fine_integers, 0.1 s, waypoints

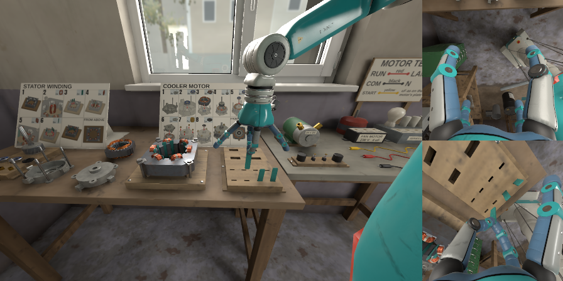R 322 -355 104, 1 0 -100, -70 71 -1, 0, tips 0 -4 122, 91 0 112, 0 6 122, -91 0 113. L 464 168 420, 0 0 -100, 0 -100 0, 126, tips 0 73 123, 73 0 123, 0 -73 123, -73 0 123. Head -41 26. Camera 145 -61 292, 67 -59 -44, -66 -75 0
32229,-35479,10385,-11858,28967,-39,0,0,-350,12232,9149,0,11219,0,613,12237,-9066,0,11313,46389,16781,41986,31413,-4,-17,12610,0,7273,12312,7280,0,12308,0,-7278,12309,-7280,0,12308,-7212,4582

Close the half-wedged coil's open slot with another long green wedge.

35380,-34369,14562,-10483,29582,-105,0,0,2044,10223,8649,0,11619,0,-2777,9054,-8466,0,11713,46396,16760,41919,31410,46,-23,12610,0,7273,12312,7280,0,12308,0,-7278,12309,-7280,0,12308,-7164,4555
